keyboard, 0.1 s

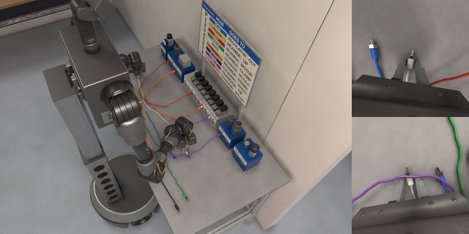R 61 1423 762, 9 96 -25, -94 0 -34, 26. L -255 1423 1362, -3 95 31, 100 0 10, 26. Base. Camera 1437, 0 82 58, 100 0 0

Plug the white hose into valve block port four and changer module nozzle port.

R> x26 L> f1 x26
